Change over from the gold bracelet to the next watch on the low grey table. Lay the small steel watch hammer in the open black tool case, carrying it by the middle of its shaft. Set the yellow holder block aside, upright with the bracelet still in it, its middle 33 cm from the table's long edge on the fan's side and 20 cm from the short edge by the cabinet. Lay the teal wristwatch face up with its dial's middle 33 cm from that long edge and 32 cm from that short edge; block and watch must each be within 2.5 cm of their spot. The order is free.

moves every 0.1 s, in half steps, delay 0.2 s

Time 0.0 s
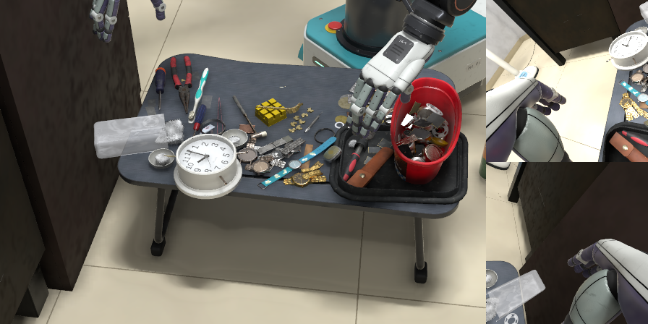C542 R440686549500600500419500442093t515490622i521603619m504605623r487605619l472601598e441590629 L544696497500600500581500558093t515510622i521397619m504395623r487394619l472399598e629634557

hold
R500498500
Li501500500r500508502l500502501
L500498500i502500500m501500500r500536501l501519507
Li502500500m502500500r501558485l504543503
Lr503560464l509560482
Lr504538462l509548467
Lr503516473
Lr501504488l502505487
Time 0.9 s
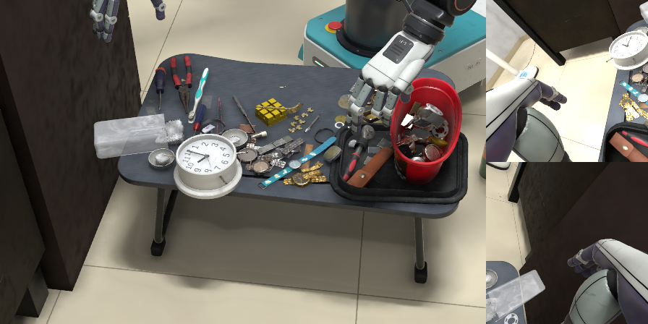C542 R440686549500600500419500442093t515490622i521603619m504605623r487605619l472601598e441590629 L543696497500600500581500558093t515510622i523397619m506395623r490460598l477453595e629634557

Lr500501495l502502494
L494502510t500496500i500503501m500504500r500500497
L482506525t500493500i500506502m500507500
L465512545t500490500i500509503m500510500
L451518566500502500500t500489500i500508502m500511500
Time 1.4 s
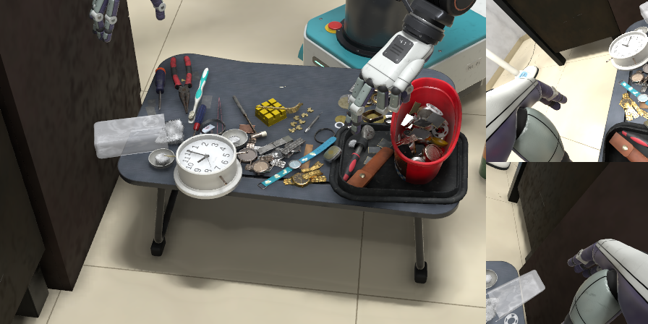C542 R440686549500600500419500442093t515490622i521603619m504605623r487605619l472601598e441590629 L543697497500600500581500558093t515509622i523397619m506396623r491468580l481467572e629634557

L439520579t500489500i500509502m500511500
L436522585t500489500i500509501m500511500
L434522586500502500500i500509501m500505500
L435522588t500499500m500504500
L434522590t500501500
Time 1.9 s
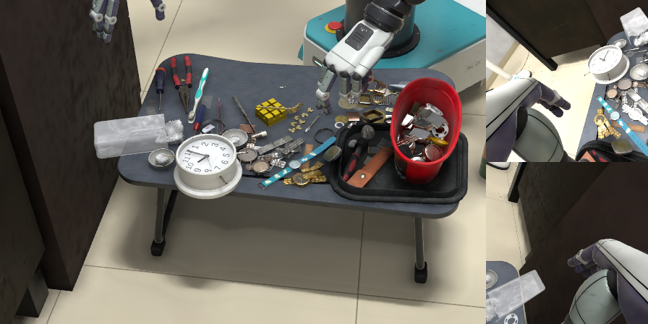C542 R439686549500600500419500442093t515490622i521603619m504605623r487605619l472601598e441590629 L527702517500600500582500557063t515491622i523412623m506414623r491468579l482468571e618647571

L435524588500502500500t500501500
R501500497 L437530582t500499500i500498500
L439540579t500494499i500503500m500504499r500501498l501500499e459518530
L447556571501502502500t500498500i501500500m501500500r500501499l500499500e470512500
L459572555t500495500i500501500m500502500l501500500e474508489
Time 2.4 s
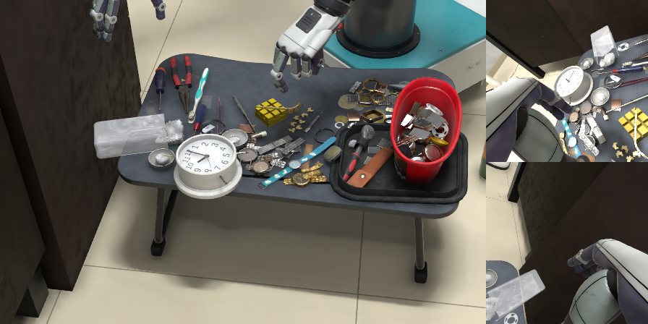C542 R440686549500600500419500442093t515490622i521603619m504605623r487605619l472601598e441590629 L511709539501600500583500556060t515491622i523416623m506416623r491468579l482468571e606654585

R500498500 L471568540t500501500m500498500l500500501e475508491
R496500502 L482554525m500499500e479506490
L492534511e488504490
L497512504e496500493
hold
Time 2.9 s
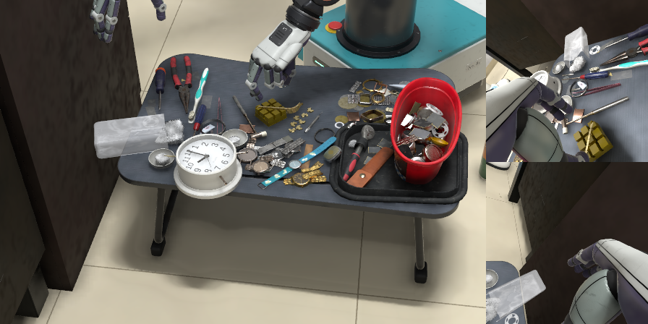C542 R440686549500600500419500442093t515490622i521603619m504605623r487605619l472601598e441590629 L501726553500600500583500555056t515488622i523417623m506417623r491469578l481468570e598656583

hold
L502502499
L502514499500498500500
L502526499500494500500e491502500
L501534502500494500500e491502491
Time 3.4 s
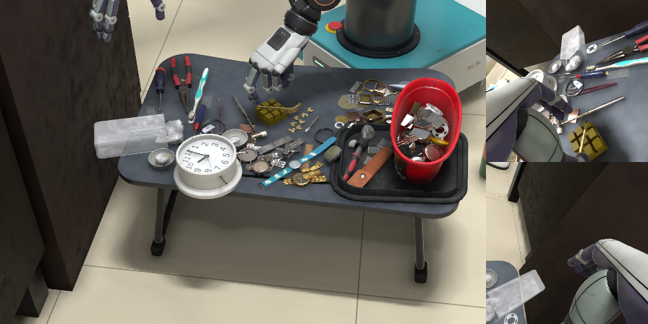C542 R440686549500600500419500442093t515490622i521603619m504605623r487605619l472601598e442590629 L500728552500600500583500555056t515488622i523417623m506417623r491469578l481468570e598656583

L500536500498496501500e489504492
L502534499
L501528502e490502494
L500516500
hold
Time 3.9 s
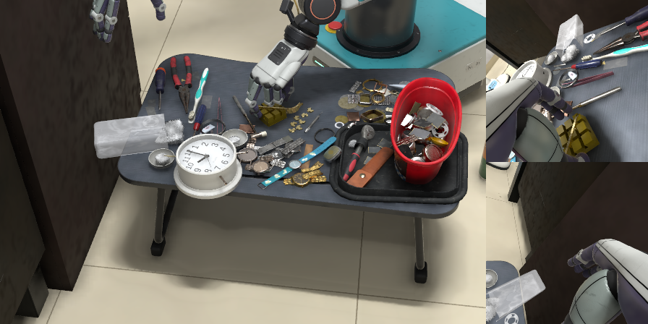C542 R440686549500600500419500442093t515490622i521603619m504605623r487605619l472601598e441590629 L501737553500600500581500558056t515488622i523417623m506417623r491469578l481468570e595657582

R501500502
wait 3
Lt500498500i500501500m500503500
Lt500494500i500505500m500507500
Lt500491500i500508500m500510500
Lt500491500i500509500m500505500
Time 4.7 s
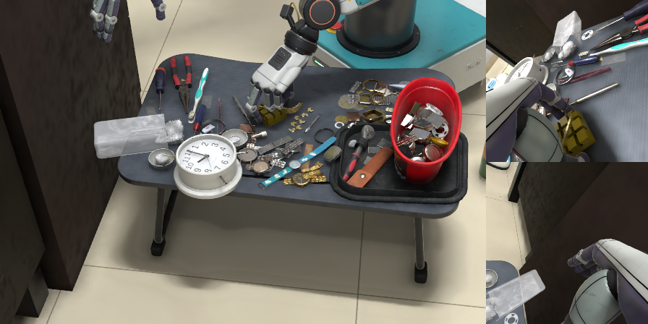C542 R440686549500600500419500442093t515490622i521603619m504605623r487605619l472601598e441590629 L500738553499600500581501558054t515487622i523417623m506418623r491469578l481468570e595657581

Li500507500m500505500
Lt500499499i500498499m500503499r500500499l501500500
Lt500493498i500500499m500506498r500501496l501500497
Lt501487497i499503500m500508498l502501496
L500490500r500501496
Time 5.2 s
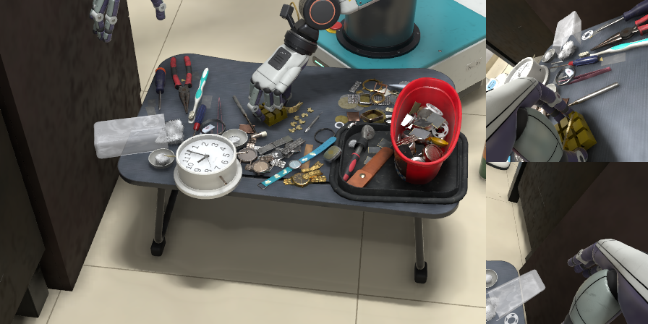C542 R440686549500600500419500442093t515490622i521603619m504605623r487605619l472601598e441590629 L500738553499600500581500558044t515483622i524423623m506424623r491469578l482468570e595657581

R500498500 L500476500t501486497i500507499m500511498r500501496l502500496
L500468500t500486497i500508499m500512498r500501496l502500496
L501466502t500485497r500501496l501500496
L503472501r500501496l501501496
hold
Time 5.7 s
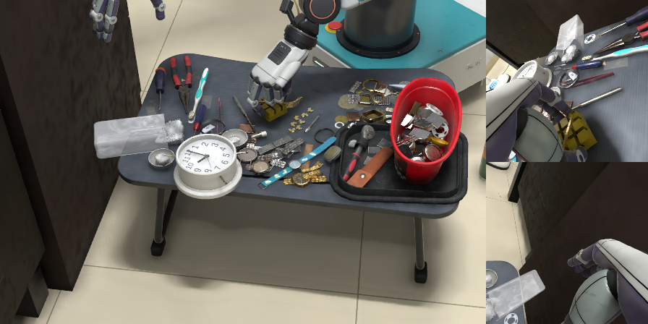C542 R440686549500600500419500442093t515490622i521603619m504605623r487605619l472601598e441590629 L500733552499600500581501558041t516481622i524425623m507426623r492471572l483469563e597657581

Lr500501496l500500497
hold
Lm499511497r500500496l500499498
hold
hold
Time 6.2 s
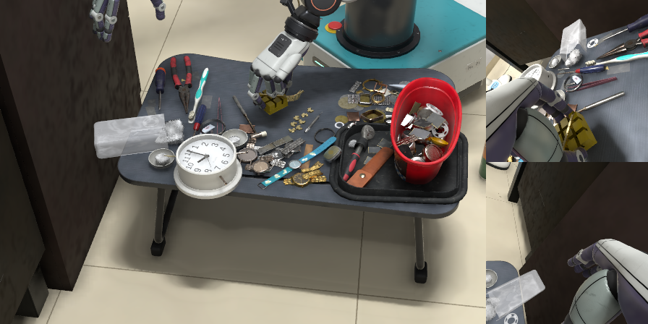C542 R440686549500600500419500442093t515490622i521603619m504605623r487605619l472601598e441590629 L501731553500600500581500558041t516482622i524425623m507426624r492472568l483469558e598656581

Lr500500497l501500499
hold
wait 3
L499498503
L492498515
L483498532e486504516
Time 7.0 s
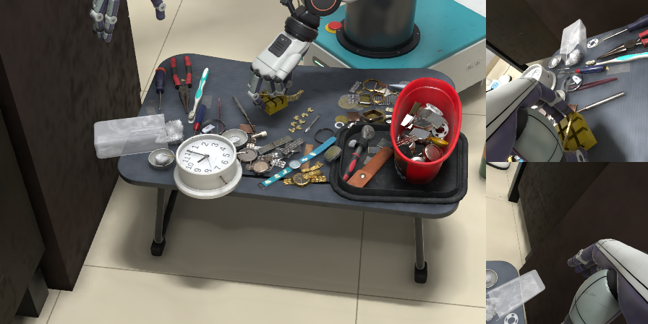C542 R440686549500600500419500442093t515490622i521603619m504605623r487605619l472601598e441590629 L501731553499600500581501558041t516482622i524425623m506426624r492472565l484469556e598656581

L473498548e479506511
L465498563e472508503
L463500571e468508499
L460500570e464508496
L463504567e461506493
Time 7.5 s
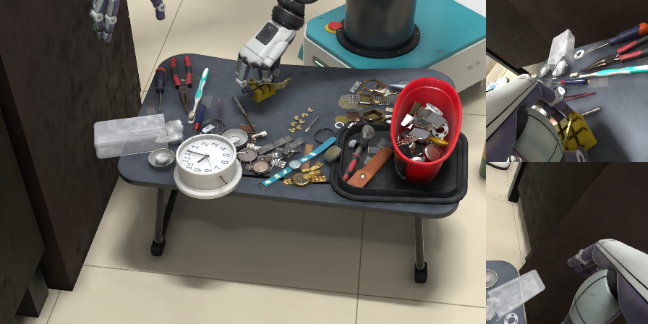C542 R440686549500600500419500442093t515490622i521603619m504605623r487605619l472601598e441590629 L493731566500600500581501558041t515482622i524425623m506426624r492472565l484469556e592658583

L469512557e463506503
L479520538e471504513
L490528521502500499500e480504513
L496526509e485502506
L499522503
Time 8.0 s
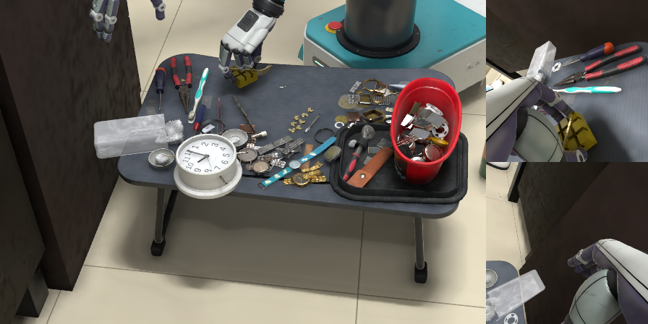C542 R440686549500600500419500442093t515490622i521603619m504605623r487605619l472601598e441590629 L486735579500600500581500558041t515482622i524425623m506426624r492472565l484469556e583659585

hold
L502502499
hold
hold
L500500500
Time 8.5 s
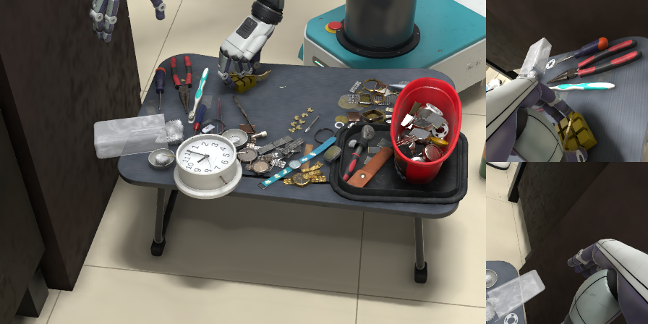C542 R440686549500600500419500442093t515490622i521603619m504605623r487605619l472601598e441590629 L485738579500600500581500558041t515482622i524425623m506426623r492472565l484469556e582659585

Lt500485497i499506499
Lt500493499i500503500m500505499
Lt500499500i500499500m500499500r500500499
Lt500501500r500500499
Li500499500m500499500r499500500
Lt500501500i500499500m500499500r499500500
Lt500501500i500498500m500498500r500500499
Lt500505500i500495500m500495500r500500501l500500502
Lt500504500m500494500r500500503l500501505
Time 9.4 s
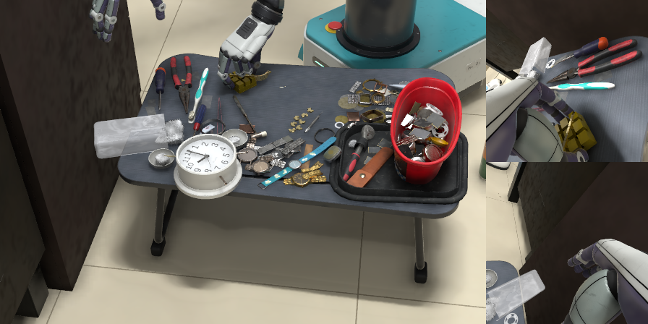C542 R440686549500600500419500442093t515490622i521603619m504605623r487605619l472601598e441590629 L485738579500600500581500558046t515484622i524423623m506424624r492472565l483469556e582659585

Lt500502500m500496499r500498509l499499507
Lt500499500l499499510
L500492500t500502500i500496500m500497500r500499505
L500482500t500504500i500495500m500496500r499498505l500499506
L500468500r499499503l500499504
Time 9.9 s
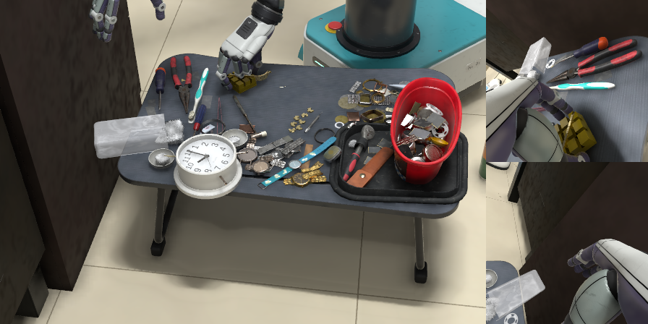C542 R440686549500600500419500442093t515490622i521603619m504605623r487605619l472601598e441590629 L485738579500600500581500558054t515487622i524419623m506418623r492470573l482469565e582659585

L500456500e514498488
L500456500r500500501e510498477
L500466500e505498475
L501478502l500500501e502498483
hold
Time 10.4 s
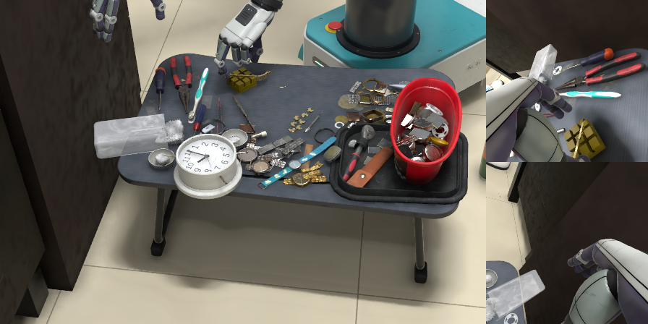C542 R440686549500600500419500442093t515490622i521603619m504605623r487605619l472601598e441590629 L485729579500600500581500558062t515491622i524414623m506414623r491469578l482468570e585659581

hold
hold
Lt500501500i500499500m500501500
Lt500505500i498494499m499513497
Lt500512501i495488498m499532487
Lt500516500i494485496m500542472
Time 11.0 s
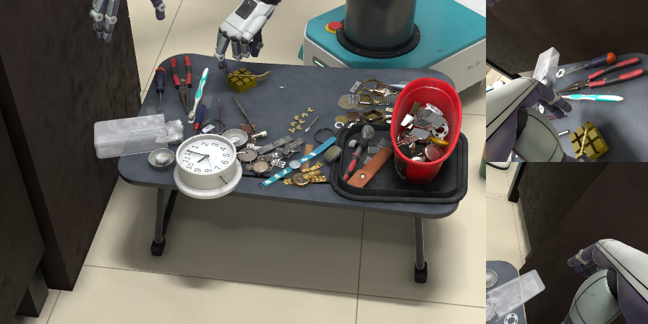C542 R440686549500600500419500442093t515490622i521603619m504605623r487605619l472601598e441590629 L485727580500600500581500558062t515491622i524414623m506414623r491469578l482468570e585659580

Lt500514499i494489496m500532474
Lt500508499m501518479
Lm501507489
Lm501503493
Lt500499500
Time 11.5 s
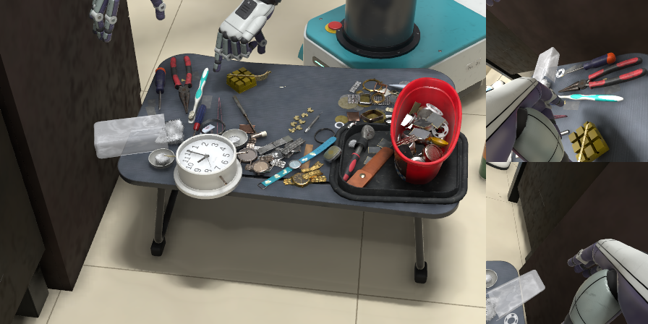C542 R440686549500600500419500442093t515490622i521603619m504605623r487605619l472601598e441590629 L485727580500600500581500558065t515509622i516397619m506462592r491469578l482468570e585659580

L503500489t500495500i500503501
L509500475t500492500i500506502
L516498458498498501500t500490500i500509503
L522498446t500490499i500510502
L524500438t500490494i500511495
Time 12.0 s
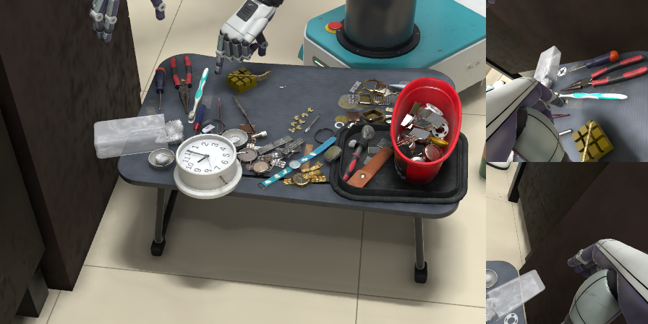C542 R440686549500600500419500442093t515490622i521603619m504605623r487605619l472601598e441590629 L486727577500600500581500558059t515505622i516400620m507463587r491469578l482468570e586658579

L526500437500498500500t500489488i500510491
L526500437t500491487i500509486e522488455
L526500437t501490490i501509488
L523500436500498500500t501491493i501510492
L523498436t501490496i501510497
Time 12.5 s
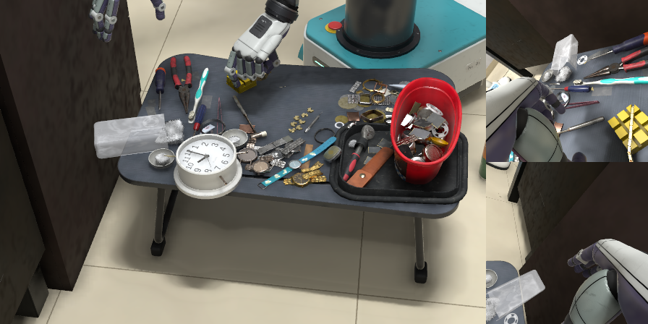C542 R440686549500600500419500442093t515490622i521603619m504605623r487605619l472601598e441590629 L493727561499600500580501560033t516488611i515417613m507463587r491469578l482468570e592656569

L526500437t500496499i500503499m500501499r500500499
L524500438498498501500t500491497i501508497m500502496r500501497l501500498
L524500438t500499499i500502500m499500500r500499500l501500501
L526498437500498500500t500499500i500503500m500500501r500499500l501500501
L525498435t501495499i501508498m500500498r500500497l501500499e515478459
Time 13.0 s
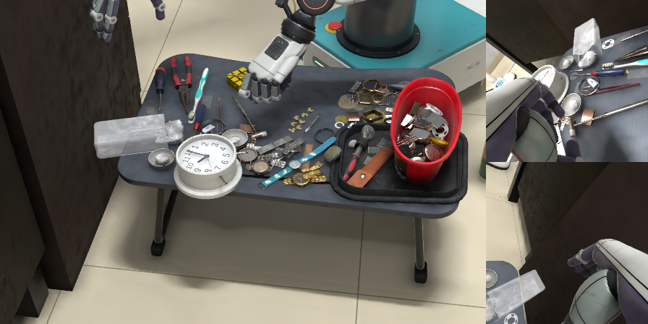C542 R440686549500600500419500442093t515490622i521603619m504605623r487605619l472601598e441590629 L500727542499600499579501561012t517474604i517430604m507465585r491469577l482468569e599651557

L524500438t501500500i500501500m500499501r500501500l500499501e513478460
L524500438500498500500i499497501r500500501e513478464
L526500437i499495502r500500501e512478467
L521510442499498503500m500500501e505484475
L519526450
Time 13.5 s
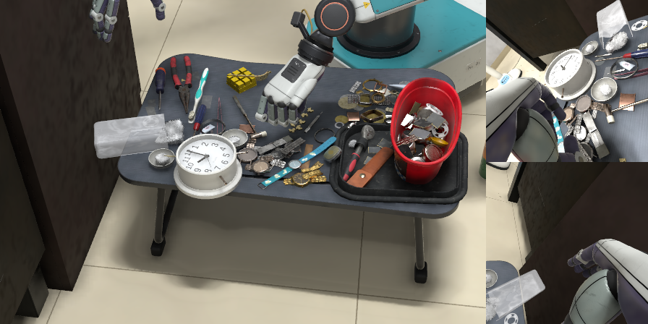C542 R440686549500600500419500442093t515490622i521603619m504605623r487605619l472601598e441590629 L506727526499600499578501562010t518474604i518432604m506464586r491469578l482468570e602646549

L514536466
L508538485
L503528496
hold
hold
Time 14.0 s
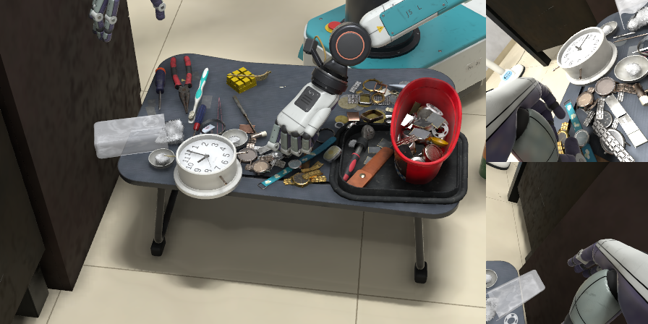C542 R440686549500600500419500442093t515490622i521603619m504605623r487605619l472601598e441590629 L511735515498600499578502563013t518475604i517430605m506464587r491469578l482468570e600645545

hold
L501502502
L500512500
L498522501
L498524501
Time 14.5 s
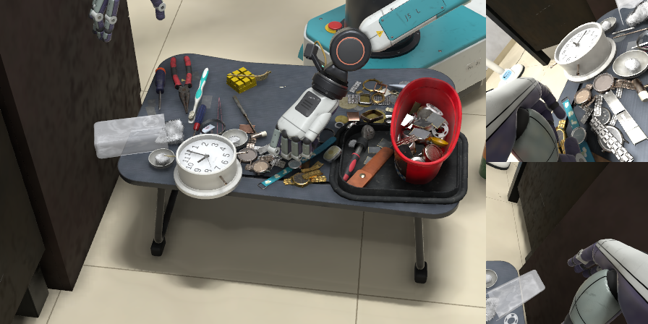C542 R440686549500600500419500442093t515490622i521603619m504605623r487605619l472601598e441590629 L511737515498600499578502563013t518475604i517430605m506464587r491469578l482468570e599646546

L500524500
L500520500
L500516500
L500508500
hold
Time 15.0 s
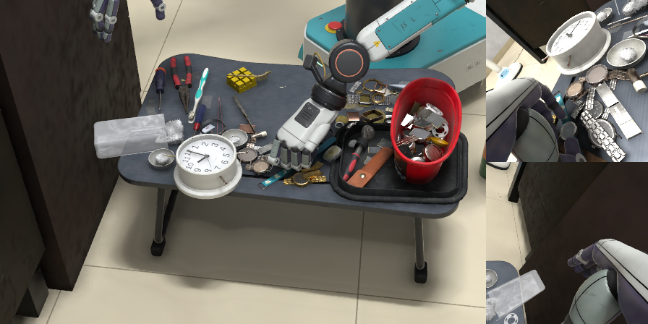C542 R440686549500600500419500442093t515490622i521603619m504605623r487605619l472601598e441590629 L511743515498600499578502563013t518475604i517430605m506464587r491469578l482468570e595648549

hold
Lt499501501
Lt500499501i501502500
Lt500496501i501505500
hold
Lt500496500i500505499
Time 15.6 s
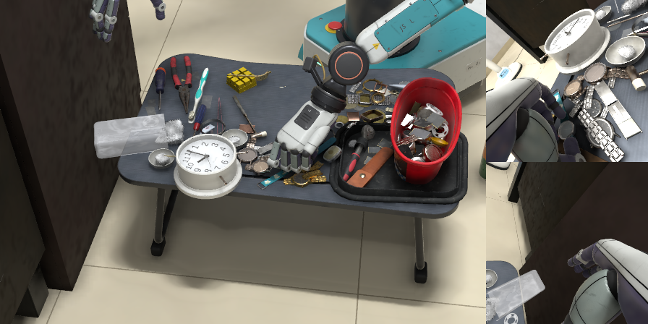C542 R440686549500600500419500442093t515490622i521603619m504605623r487605619l472601598e441590629 L510744515498600499578502563013t517475603i517430606m506464587r491469578l482468570e595648549

Li499500499
hold
Lt500497501i500499500
hold
Lt500497501
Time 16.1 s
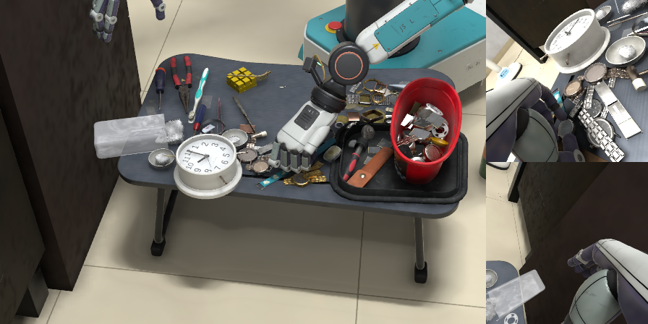C542 R440686549500600500419500442093t515490622i521603619m504605623r487605619l472601598e441590629 L510744515498600499578502563006t517470603i518434605m506464587r491469578l482468570e595648549

Lt501497500
hold
Lt501498500
Lt500501499i500502499
Lt501496498i501507497m500501497r500501496l501501498
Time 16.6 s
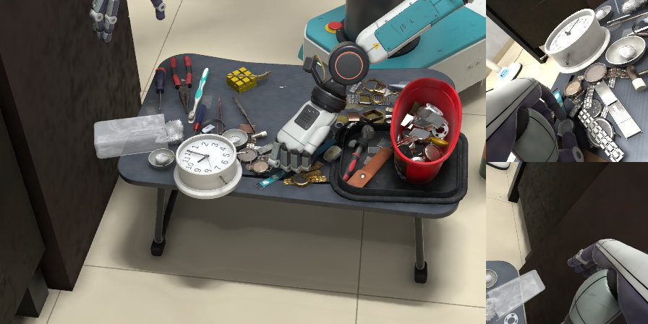C542 R440686549500600500419500442093t515490622i521603619m504605623r487605619l472601598e441590629 L511743515498600499578502563004t517467604i518433605m506464587r491469578l482468570e595648549

Lt501491496i502511495m500502496l501501496
Lt501489495i502512494m500502496r500501496l502501496
Lm500502496r500501496l502500496
L500494500m500502496r500501496l502500496
L502484499m500501496r500501496l501501496
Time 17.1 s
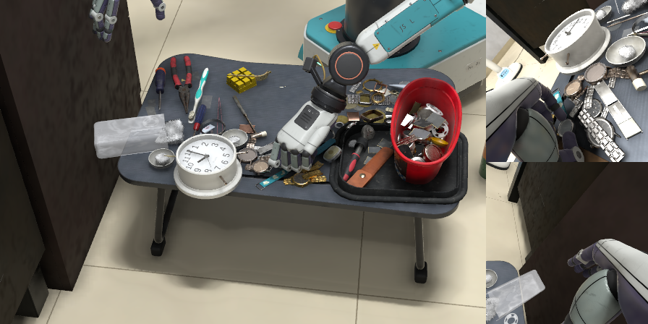C542 R440686549500600500419500442093t515490622i521603619m504605623r487605619l472601598e441590629 L510744515498600499578502563002t518467603i518435604m506466583r492470575l483469566e595649549

L502468499m500501496r500501496l501501496
L502456499m500501496r500501496l500501496
L501442497i502512495m500501496r500501496
L502430499m500501496r500501496l500500498e531470468
L500424500t501488494m500501496r500500496l500499498
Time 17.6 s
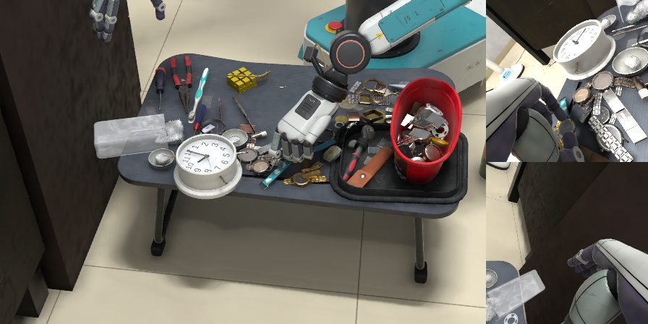C542 R440686549500600500419500442093t515490622i521603619m504605623r487605619l472601598e441590629 L511734514498600499578502563001t518467604i518435604m507468576r492471569l483470559e600645546

L500426500
L500440500m500500497r500500497
L500458500
L500478500m500499498r500500497
hold
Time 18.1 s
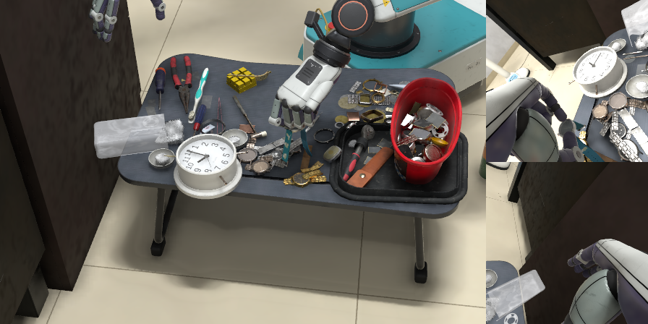C542 R440686549500600500419500442093t515490622i521603619m504605623r487605619l472601598e441590629 L511717514498600499578502563001t518467604i518435605m507468571r492472565l483469557e607638539

hold
hold
L505498518500502500500
L511498539500504500500
L519500567500508500500
L524498589499510498500
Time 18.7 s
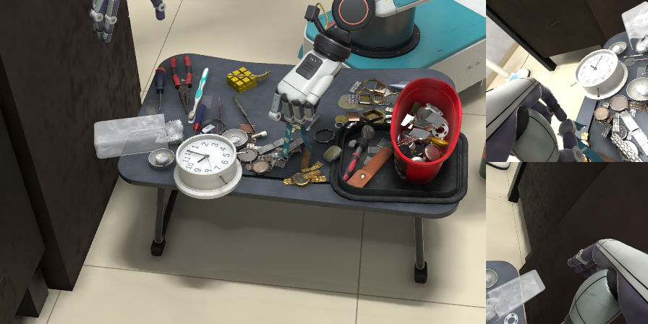C542 R440686549500600500419500442093t515490622i521603619m504605623r487605619l472601598e441590629 L511716516498600499578502562001t518467604i518435605m507468570r492472564l483469557e608638539

L528498602501510497500e534504534
L528498605502512499500e532502535
L528498607502512499500e533504542
L529496609500512500500e531504547
L530498606500512500500e529504548
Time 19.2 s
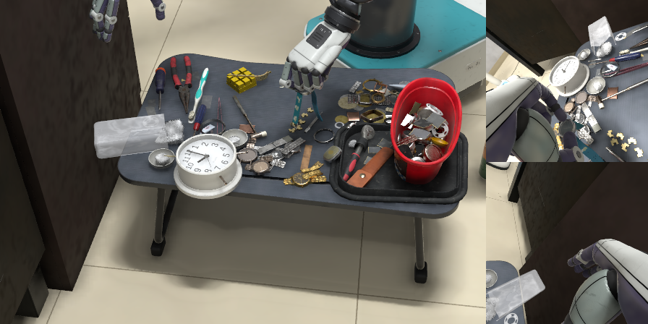C542 R440686549500600500419500442093t515490622i521603619m504605623r487605619l472601598e441590629 L518716539499600499584501555001t518467604i518435605m507468570r492472564l483469557e616639548

L530502606502510499500e525506552
L527510601502508499500e521508559
L524516594500506500500e516510561
L520518573
L508518545
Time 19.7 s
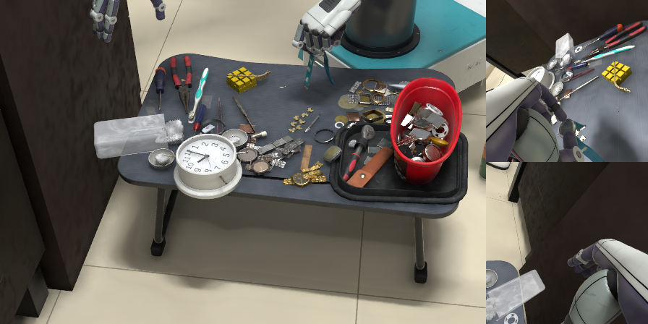C542 R440686549500600500419500442093t515490622i521603619m504605623r487605619l472601598e441590629 L526717571500600500589500546001t518467604i518435605m507468570r492472564l483469557e624641566

L474518507
L441518477
L429514463
L432512465
L436516468e440524479
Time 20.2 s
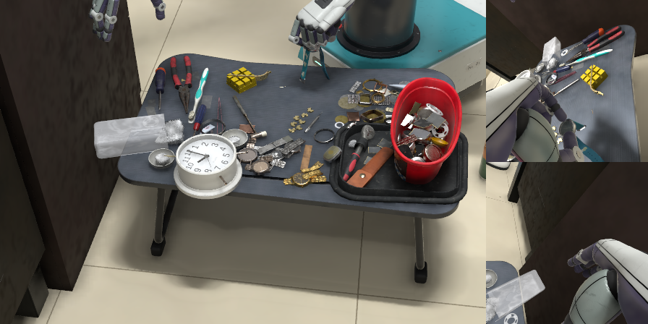C542 R440686549500600500419500442093t515490622i521603619m504605623r487605619l472601598e441590629 L519722575500600500589501545001t518467604i518435605m507468570r492472564l483469557e616647569

L446520474
L491518496
L537516519
L558520529
L554524526
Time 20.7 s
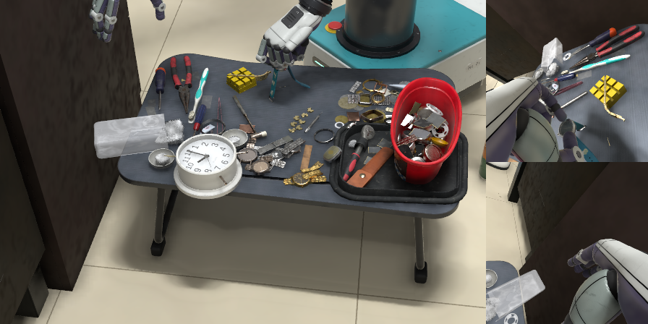C542 R439686549500600500419500442093t515490622i521603619m504605623r487605619l472601598e441590629 L508726569500600500589500545001t518467604i518435605m507468570r492472564l483469557e607651566

R500500500 L539530518
L522536511
L506540503
R500498500 L495538498e479512502
L488532495
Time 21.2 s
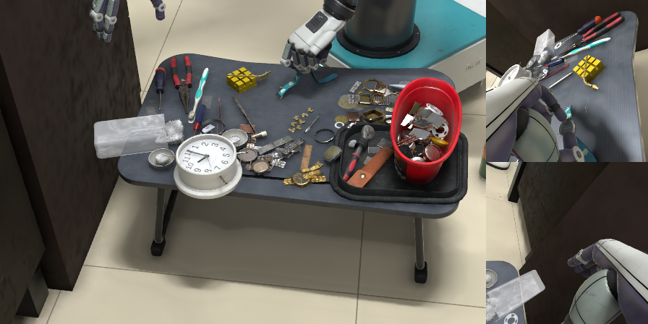C542 R440686549500600500419500442093t515490622i521603619m504605623r487605619l472601598e441590629 L520735575500600500589500545001t518467604i518435605m507468570r492472564l483469557e614649574

L490526494
L494516497
L496510497
hold
hold
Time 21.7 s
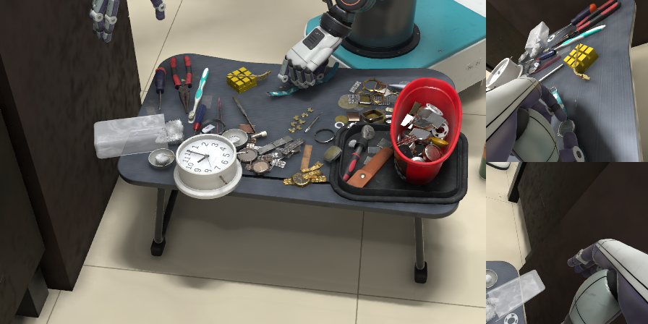C542 R440686549500600500419500442093t515490622i521603619m504605623r487605619l472601598e441590629 L518743574500600500589500545001t518467604i518435605m507468570r492472564l483469557e609651574

hold
hold
Lt500491495i502509496
Lt500497499i501503499r500500499
Lt500501500i500499500r500500499
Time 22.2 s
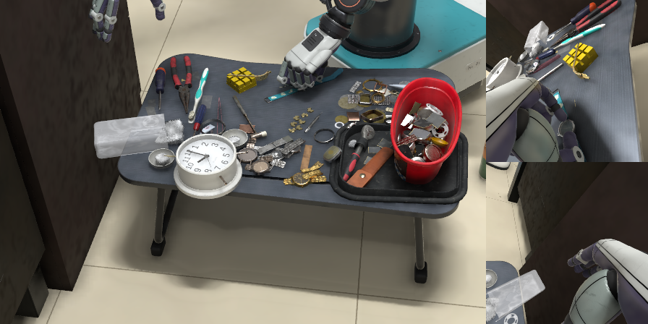C542 R440686549500600500419500442093t515490622i521603619m504605623r487605619l472601598e441590629 L518743574500600500589500545001t518467604i518435605m507468570r492472564l483469557e609652574

Lr499500500
Lt500502500i499499500r499500500
Lt500504500i499498500m500500504r500500503l500500502
Lm500498510r500499506l500501506
Li500499500m500497513l500500506
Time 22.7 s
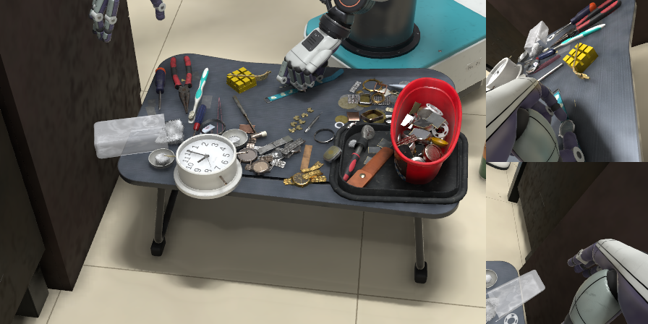C542 R440686549500600500419500442093t515490622i521603619m504605623r487605619l472601598e441590629 L518743574500600500589500545003t518469604i518434605m507468570r492472565l483469557e609652574

Lr499498509l500499509
Lm500498505
Lm500499503r500498505
Lm500499503r500499502l500499502
Lr500499501l500499502
